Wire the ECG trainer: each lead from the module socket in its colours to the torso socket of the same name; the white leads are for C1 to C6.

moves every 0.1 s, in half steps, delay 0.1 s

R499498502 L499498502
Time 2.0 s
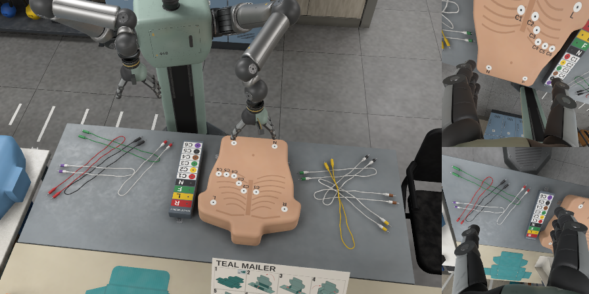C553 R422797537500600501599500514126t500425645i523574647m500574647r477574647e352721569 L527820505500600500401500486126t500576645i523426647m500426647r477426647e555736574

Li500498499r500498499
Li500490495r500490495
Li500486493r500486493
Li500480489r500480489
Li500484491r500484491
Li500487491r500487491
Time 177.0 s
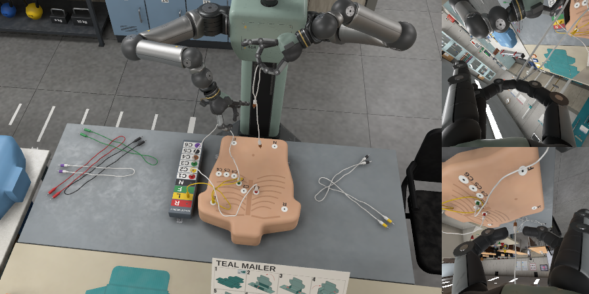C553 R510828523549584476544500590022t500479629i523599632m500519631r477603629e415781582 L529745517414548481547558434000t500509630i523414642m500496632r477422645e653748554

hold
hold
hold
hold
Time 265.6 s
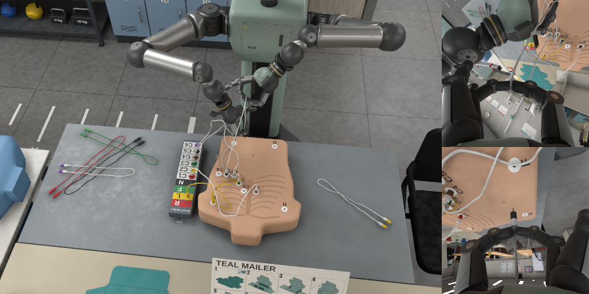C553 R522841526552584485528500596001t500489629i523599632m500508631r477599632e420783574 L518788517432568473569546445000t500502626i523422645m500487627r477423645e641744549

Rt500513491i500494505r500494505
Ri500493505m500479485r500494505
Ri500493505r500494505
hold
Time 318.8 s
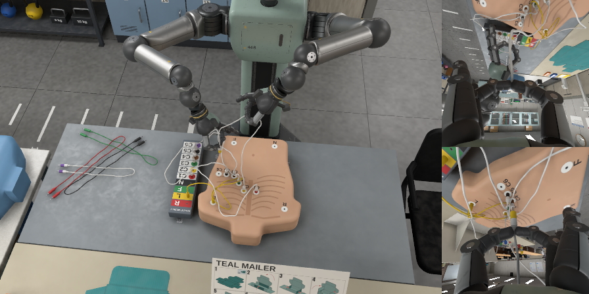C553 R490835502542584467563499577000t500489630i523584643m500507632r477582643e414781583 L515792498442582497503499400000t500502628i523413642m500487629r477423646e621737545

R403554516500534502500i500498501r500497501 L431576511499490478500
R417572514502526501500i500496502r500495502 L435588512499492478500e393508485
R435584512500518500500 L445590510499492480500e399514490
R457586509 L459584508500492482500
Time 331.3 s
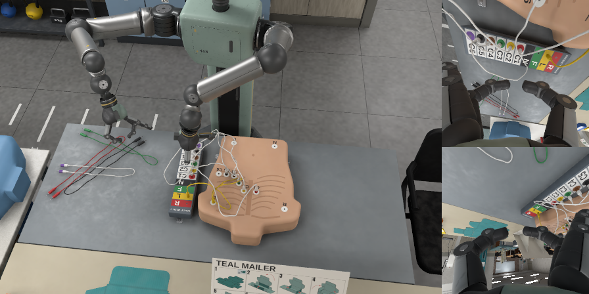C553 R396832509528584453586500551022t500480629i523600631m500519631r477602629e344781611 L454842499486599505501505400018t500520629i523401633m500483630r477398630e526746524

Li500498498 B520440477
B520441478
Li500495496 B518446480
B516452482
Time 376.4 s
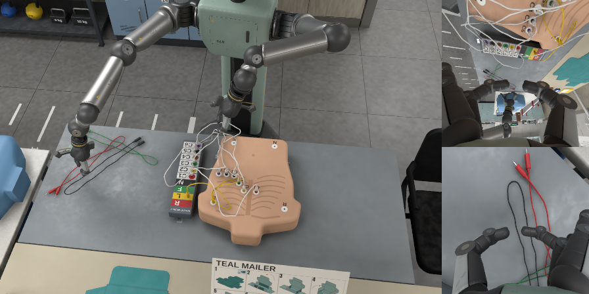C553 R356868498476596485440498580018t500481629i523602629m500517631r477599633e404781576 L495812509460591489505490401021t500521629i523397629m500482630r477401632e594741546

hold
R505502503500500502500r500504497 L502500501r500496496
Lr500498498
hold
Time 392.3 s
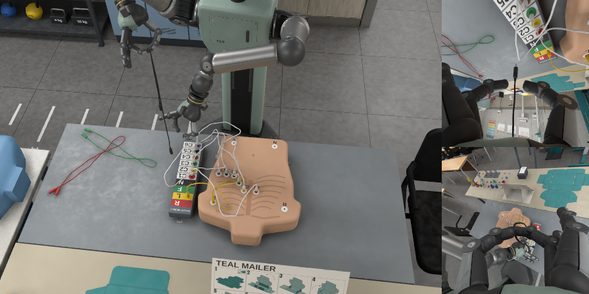C553 R446723508543562434410529468000t500491630i523577645m500504632r477578646e405723617 L455836513460584463568500427022t500521629i523397629m500481631r477398629e555753538

L469522475
L473516474
L475510475
L481504482
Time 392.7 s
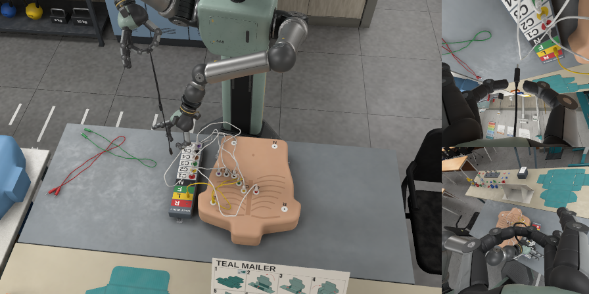C553 R446722508543562434410529468000t500491630i523577645m500504632r477578646e405723617 L449840507460584463568500427022t500521629i523397629m500481631r477398629e548757537

L489500490t500498500m500502500
Lt500495500m500505500
hold
Lt500496500m500505500
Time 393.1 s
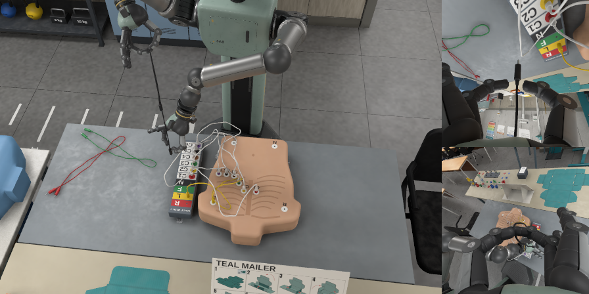C553 R446722508543562434410529468000t500491630i523577645m500504632r477578646e405723617 L447840505460584463568500427017t500519629i523397629m500484631r477398629e547758538

L502498501t500497500m500505500
Lt500497500m500505500
Lt500497500m500505500
Lt500496500m500505500
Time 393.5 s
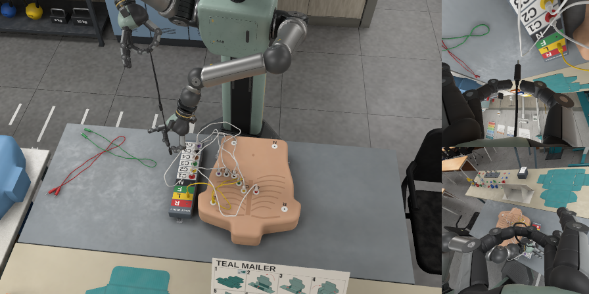C553 R446722508543562434410529468000t500491630i523577645m500504632r477578646e405723617 L447840505460584463568500427007t500515629i523397629m500490631r477398629e547758538

Lt500496500m500505500
Lt500496500m500505500
Lt500496500
Lt500495500
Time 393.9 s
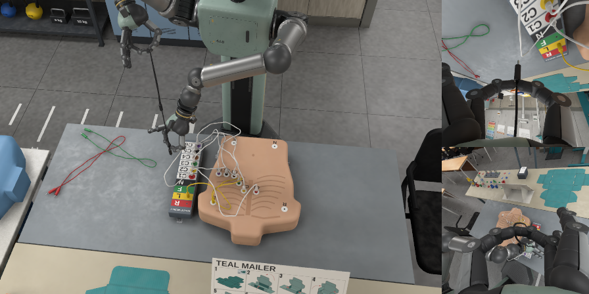C553 R446722508543562434410529468000t500491630i523577645m500504632r477578646e405723617 L447840505460584463568500427000t500512629i523397629m500494631r477398629e547758538

Lt500496497i500502502m500507495r500502502
Lt500492494i500506505m500515489r500506505
Lt500489491m500521484
Li500506505m500520484r500506505
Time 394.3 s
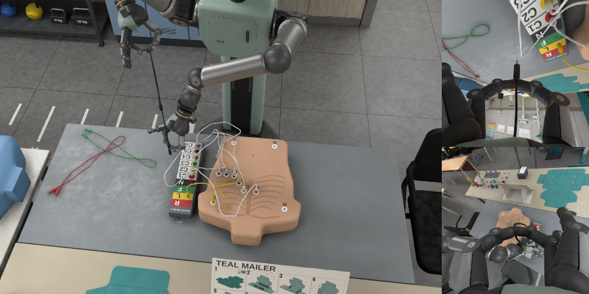C553 R446722508543562434410529468000t500491630i523577645m500504632r477578646e405723617 L447840505460584463568500427000t500511630i523400631m500494631r477400632e547758538

Lt500487491i500506505m500521485r500506505
Li500506505r500506505
Li500507505r500507505
Lt500486490i500507505
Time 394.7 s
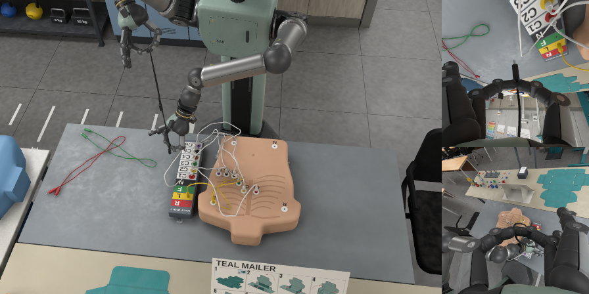C553 R446722508543562434410529468000t500491630i523577645m500504632r477578646e405723617 L447840505460584463568500427000t500512630i523406637m500495631r477407637e547758538

Li500504503r500503502
Lt500491493i500499499m500511491r500497498
Lt500500498i500493495m500498498r500491493
Lt500506500i500491493m500489501
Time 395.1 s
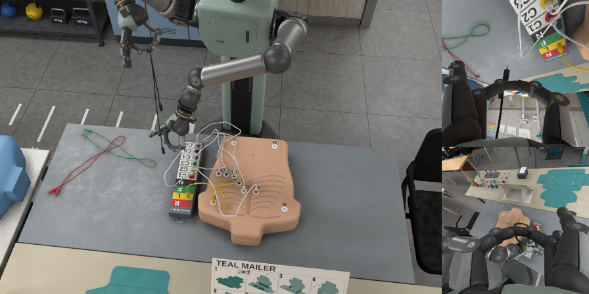C553 R446722508543561434410529468000t500491630i523577645m500504632r477578646e405723617 L447840505460584463568500427000t500510628i523410640m500497629r477408638e547758538

Li500490492m500488502r500493494
Lt500505501i500494495r500492494
Li500496496
hold
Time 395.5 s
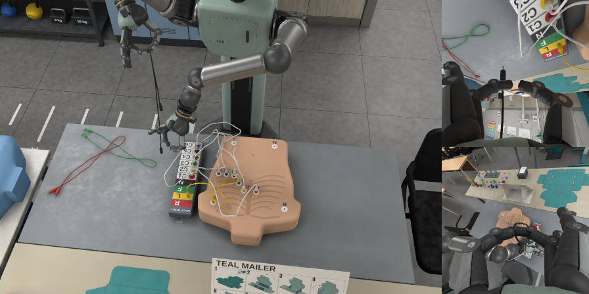C553 R446722508543561434410529468000t500491630i523577645m500504632r477578646e405723617 L447840505460584463568500427010t500515629i523404635m500487631r477400631e547758538

L505496503t500501500i500496496
L516490515t500504500i500495496m500496500e509488502
L529480526t500505500m500495500
L534468529t500505500
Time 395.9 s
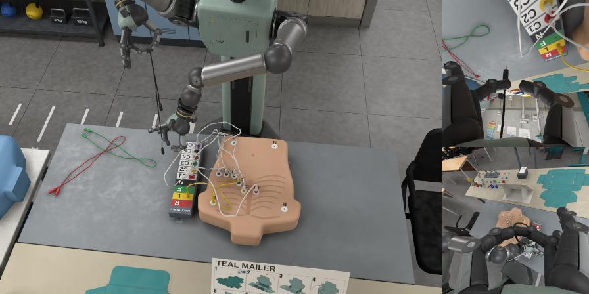C553 R446723508543562434410529468000t500491630i523577645m500504632r477578646e405723617 L449839507460584463568500427015t500517629i523404635m500484631r477398629e550755538

L529462526i500496496
L516472517i500497497
Li500497497
Li500497498
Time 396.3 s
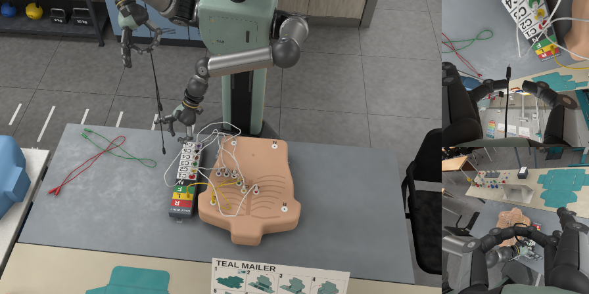C553 R446722508543561434410529468000t500491630i523577645m500504632r477578646e405723617 L453833511460584463568500427022t500520628i523401633m500481631r477398629e554752538

hold
Li500496496
Li500498498
hold
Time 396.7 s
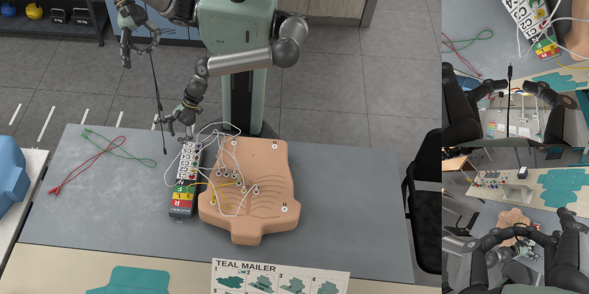C553 R446723508543562434410529468000t500491630i523577645m500504632r477578646e405723617 L453833511460584463568500427022t500521629i523398630m500481631r477398629e554752538

hold
hold
hold
hold
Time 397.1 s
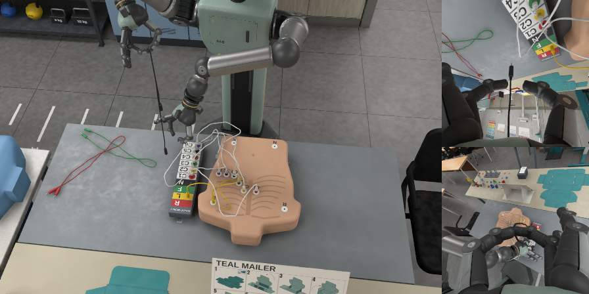C553 R446722508543561434410529468000t500491630i523577645m500504632r477578646e405723617 L453833511460584463568500427022t500521629i523398629m500481631r477398629e553752538

hold
hold
hold
hold
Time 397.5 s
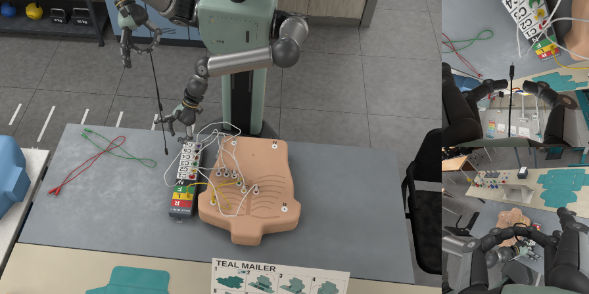C553 R446722508543561434410529468000t500491630i523577645m500504632r477578646e405723617 L453833511460584463568500427022t500521629i523398629m500481631r477398629e553752538

hold
hold
hold
hold
